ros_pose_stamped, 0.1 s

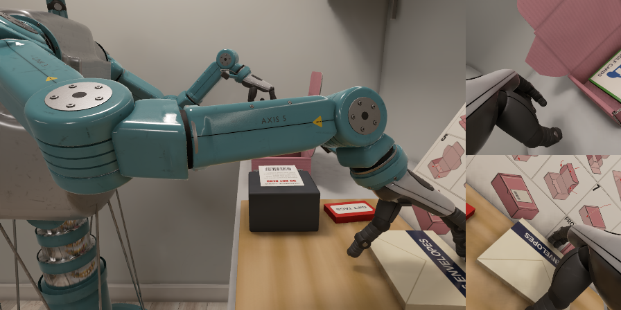R 637 -476 860, 0 0 -100, 96 -26 0, 96, tips 15 -26 115, 21 119 116, 4 120 117. L 623 200 966, 10 -3 -99, -94 34 -11, 28, tips 15 -17 124, 15 -76 125, 6 -44 75. Base. Camera 345 -780 1118, 16 95 -28, 98 -17 -4
right_pose: {position: {x: 0.6366, y: -0.4758, z: 0.8604}, orientation: {x: -0.794, y: -0.607, z: 0.000, w: 0.002}}
right_gripper: {position: 0.0960}
right_thumb: {thumb_x: 0.0149, thumb_y: -0.0262, thumb_z: 0.1150}
right_index: {index_x: 0.0213, index_y: 0.1192, index_z: 0.1155}
right_middle: {middle_x: 0.0039, middle_y: 0.1203, middle_z: 0.1170}
left_pose: {position: {x: 0.6234, y: 0.2002, z: 0.9660}, orientation: {x: -0.574, y: 0.817, z: -0.043, w: 0.032}}
left_gripper: {position: 0.0275}
left_thumb: {thumb_x: 0.0150, thumb_y: -0.0174, thumb_z: 0.1241}
left_index: {index_x: 0.0154, index_y: -0.0763, index_z: 0.1253}
left_middle: {middle_x: 0.0064, middle_y: -0.0436, middle_z: 0.0747}
base: {forward: 0.0000, left: 0.0000, turn_left: 0.000}

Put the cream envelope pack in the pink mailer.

right_pose: {position: {x: 0.6367, y: -0.4758, z: 0.8524}, orientation: {x: -0.795, y: -0.607, z: -0.001, w: 0.002}}
right_thumb: {thumb_x: 0.0154, thumb_y: -0.0259, thumb_z: 0.1144}
right_index: {index_x: 0.0213, index_y: 0.1194, index_z: 0.1153}
right_middle: {middle_x: 0.0040, middle_y: 0.1204, middle_z: 0.1171}
left_pose: {position: {x: 0.6234, y: 0.2003, z: 0.9664}, orientation: {x: -0.574, y: 0.817, z: -0.043, w: 0.032}}
left_gripper: {position: 0.0277}
left_thumb: {thumb_x: 0.0150, thumb_y: -0.0166, thumb_z: 0.1243}
left_middle: {middle_x: 0.0064, middle_y: -0.0436, middle_z: 0.0748}
base: {forward: -0.0002, left: -0.0001, turn_left: 0.000}
